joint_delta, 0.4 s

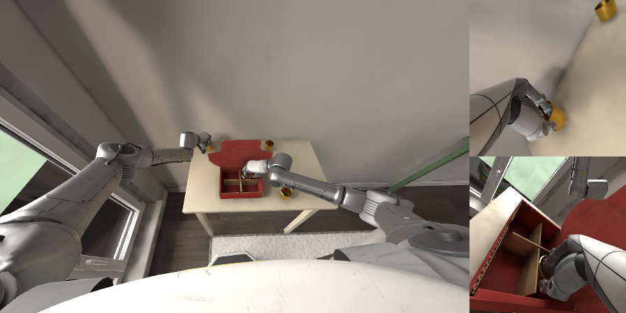R joints 23 42 -58 103 39 -38 -11, 552 -140 56, 19 -1 -98, 40 91 7, 12, tips 16 36 134, 26 65 136, 7 65 135, -11 44 70. L joints 61 24 -104 48 19 -11 70, 792 106 49, 19 8 -98, -81 57 -11, 1, tips 17 -40 134, 25 -58 135, 2 -56 135, -11 -47 60. Torso joints 901. Base. Head -6 53. Camera 131 -8 799, 60 -6 -80, -10 -99 0

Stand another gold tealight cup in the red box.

R500553526593515453543509t499495501i500505500m499505500r500500501 L520611503694417450541499t503472487i498511495m504513492r500500500 B500500500
